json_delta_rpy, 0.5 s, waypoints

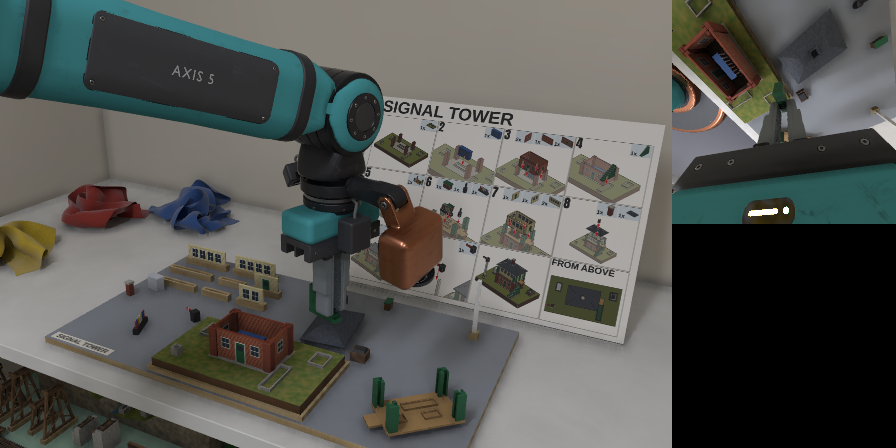R 579 -280 93, 0 0 -100, 89 -46 1, 10. Camera -62 -475 450, 89 27 -36, 29 -96 2

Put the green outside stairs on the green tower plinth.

{"arm": {"position": {"x": -68.7, "y": 36.5, "z": 10.0}, "rotation": {"roll": 0.2, "pitch": 0.6, "yaw": -58.8}, "grip": 0.00}}
